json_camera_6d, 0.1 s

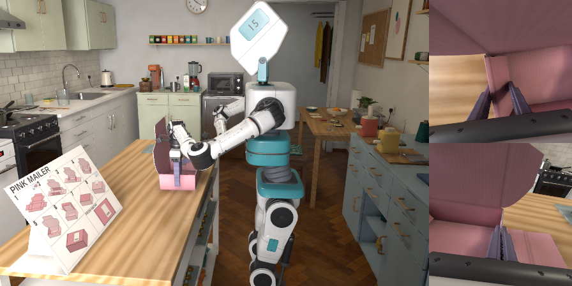R -182 107 1787, -89 41 18, 7 -27 96, 2. L -166 176 1570, 0 96 28, 7 -28 96, 41. Base. Camera 640, 0 -96 -28
{"right": {"position": [-0.182, 0.107, 1.787], "rotation": [-0.446, -0.869, -0.214, 0.072, -0.273, 0.959], "gripper": 0.002}, "left": {"position": [-0.166, 0.176, 1.570], "rotation": [-0.997, -0.023, 0.070, 0.074, -0.279, 0.957], "gripper": 0.041}, "base": [0.000, 0.000, 0.000]}

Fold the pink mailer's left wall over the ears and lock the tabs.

{"right": {"position": [-0.183, 0.110, 1.787], "rotation": [-0.454, -0.865, -0.213, 0.075, -0.275, 0.958], "gripper": 0.000}, "left": {"position": [-0.166, 0.178, 1.569], "rotation": [-0.997, -0.021, 0.071, 0.074, -0.277, 0.958], "gripper": 0.040}, "base": [0.000, 0.000, 0.000]}
